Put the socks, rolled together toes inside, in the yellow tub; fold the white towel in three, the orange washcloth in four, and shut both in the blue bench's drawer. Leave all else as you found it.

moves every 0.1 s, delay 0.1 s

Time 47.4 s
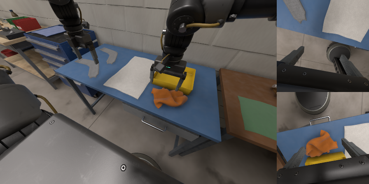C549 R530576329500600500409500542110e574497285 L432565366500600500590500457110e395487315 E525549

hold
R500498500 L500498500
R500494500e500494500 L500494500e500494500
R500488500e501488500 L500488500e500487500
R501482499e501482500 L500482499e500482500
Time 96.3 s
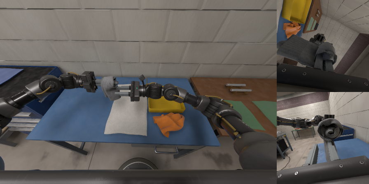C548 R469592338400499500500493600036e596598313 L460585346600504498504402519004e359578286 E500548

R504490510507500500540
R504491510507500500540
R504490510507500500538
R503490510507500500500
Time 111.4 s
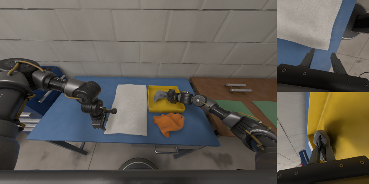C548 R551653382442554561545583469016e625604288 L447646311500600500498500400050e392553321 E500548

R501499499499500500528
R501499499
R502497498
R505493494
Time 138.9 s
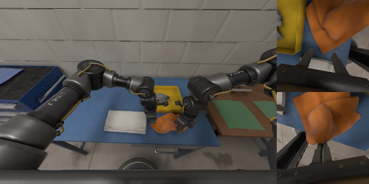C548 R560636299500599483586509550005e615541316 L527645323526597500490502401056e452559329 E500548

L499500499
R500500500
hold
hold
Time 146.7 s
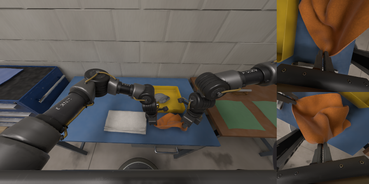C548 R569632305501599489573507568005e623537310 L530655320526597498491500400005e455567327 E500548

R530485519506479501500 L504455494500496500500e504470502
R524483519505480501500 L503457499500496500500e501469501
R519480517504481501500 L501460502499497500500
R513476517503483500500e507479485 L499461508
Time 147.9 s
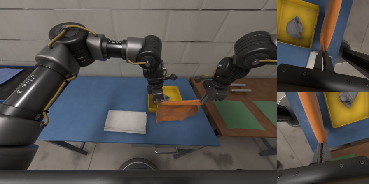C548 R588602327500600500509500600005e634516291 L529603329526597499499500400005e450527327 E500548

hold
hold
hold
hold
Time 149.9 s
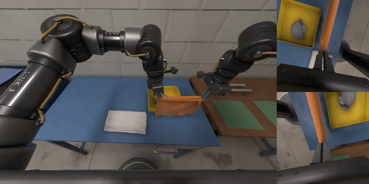C548 R589600329500600500502500600005e634515291 L529600332526596500499500400005e450525327 E500548

R501529481 L500529481
R500526473 L499527473
R499525471e507513497 L499525471
R499525472 L499525472
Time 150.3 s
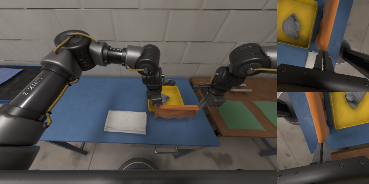C548 R589613322500600500502500600005e637522291 L529613324526597499499500400005e450534328 E500548

R499527473 L499526473
R500527474 L499527475e509517500
R500527474 L499527475e508515500
R500528474 L499528475e510519499
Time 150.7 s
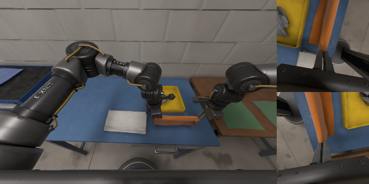C548 R588624311500600500503500600005e640529291 L528624313526597500499500400005e454542329 E500548

R499529475 L499529475
R499529477e504528502 L499529477
R500527479e504529500 L499527480
R501517487e501518500 L499517487
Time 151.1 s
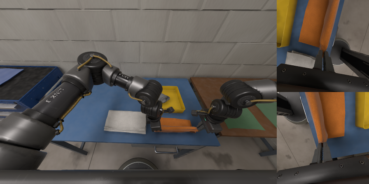C548 R588637301500600500502500600005e641539292 L528637303526597499499500400005e458552328 E500548

Re500505500
L499500499
R499499500
hold
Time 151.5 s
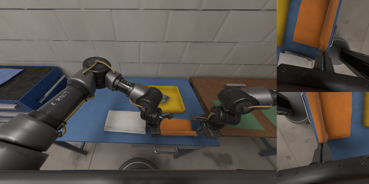C548 R588641297500600500503500600005e642544292 L528641300526597499499500400005e459555328 E500548

hold
hold
hold
hold
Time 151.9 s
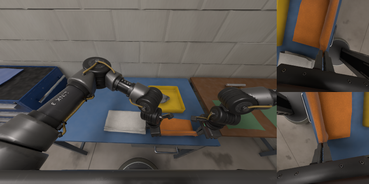C548 R588641297500600500503500600005e641543292 L528641300526597499499500400005e459555328 E500548

R501500501499500499500 L500500502
R505504507496502500500 L504504511497502500500
R509508514492503500500 L508508521493504501500
R510510518490503501500 L510511526490504501500
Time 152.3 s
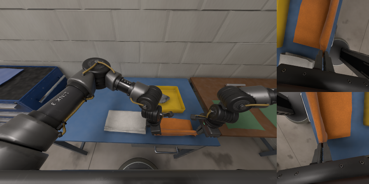C548 R590642299500600496505504600005e642544292 L530642303526597496497497400005e459556328 E500548

R509512519489503501500 L509512526490503501500
R506515519487502501500 L505515523488502500500
R504517518485501501500 L503517521487501500500
R502518518484500501500 L501519520487500501500
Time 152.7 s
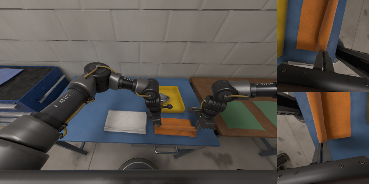C548 R593648307498598478508522597005e639546296 L533648313524595479493480402005e458561328 E500548

R501519517485500500500 L501520518487500501500
R501519514487500500500 L501519513489500501500
R502517510489500501500 L500517509492500501500
R501516507491500501500 L500517506493500501500
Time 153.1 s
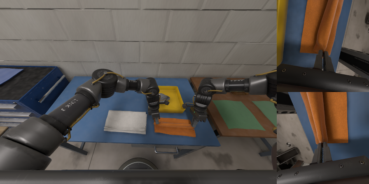C548 R593656314497591458508542590005e628551307 L533656319523590463493463407005e463567325 E500548

R501515506492500500500 L500516506493500501500
R500509504495500500500 L500509504
R500503501498500500500 L500503502499500500500
hold
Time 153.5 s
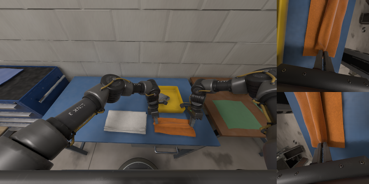C548 R593661316496586449507551586005e620557313 L533661322522587456493456410005e470572321 E500548

hold
hold
hold
R500491493506500499500 L499490493506500500500
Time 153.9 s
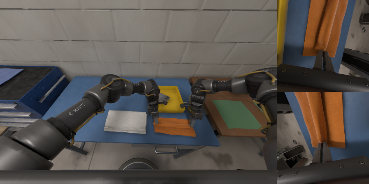C548 R593661316496586449507551586005e620557314 L534661322523587456493456410005e470572322 E500548

R500480485514500498500 L498479485512500500500
R498474481518500499500 L497471481515500499500e471479514
R498473480518500499500 L498471478514500498500
R498475481517500499500 L498474479514500498500
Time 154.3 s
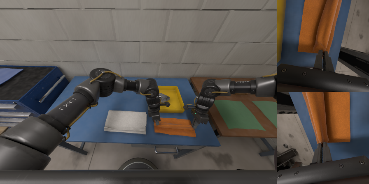C548 R593653310497594467508533594005e631551305 L533652316524593471493472404005e461567326 E500548

R498477483517500498500 L498477480514500499500
R499478482516500498500 L498479478514500500500
R499479481515499499500e515490477 L498481476513501499500
R499488482511499499500e510495485 L498490477509501499500
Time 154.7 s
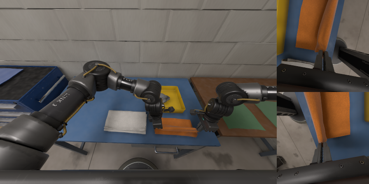C548 R592643302500600492509508599004e642545291 L532643306525596491493493400005e458559327 E500548

R498499485506500499500e505501494 L498502479505500500500
R499507488 L498511481
R499510492 L498514486
R500511500497500500500 L499514498496500501500
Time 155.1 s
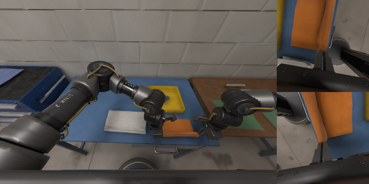C548 R592643296500600500508500600004e645546288 L532645298526597498493500400005e462559327 E500548

R501509508493500501500 L500512510493501501500
R501509514490500501500e495509508 L501511520492501501500
R501510518489500501500 L501511525491500501500
R502512521487500501500 L501511526488500501500
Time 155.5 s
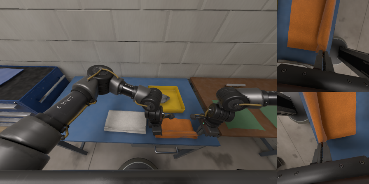C548 R592647300499599489508511599004e643548290 L532649303525596489492491401005e460563327 E500548

R502513521486500501500 L502511525487500501500
R502515520485500501490 L501513524487499501500e504505498
R502514519485500501500 L501513522487500501500e509507495
R502514517487500501500 L501512520489500501495e514508494
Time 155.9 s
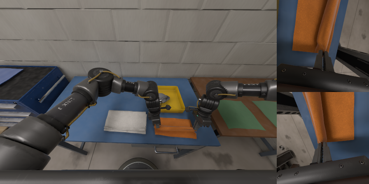C548 R593653309497595467508533594004e636551300 L533654313523593471493472404005e459567326 E500548

R502515515489500500500 L501513517491500501500e518508493
R502515512490500500500 L501513515492500501500e520507491
R501514511491500500500 L501512513493500501500
R500509507494500500500 L500507508496500500500
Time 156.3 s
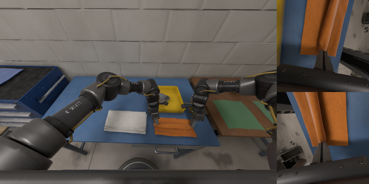C548 R594659315496588452508548587004e625557310 L533660320523588458493458409003e467570323 E500548

R500503502
hold
hold
hold
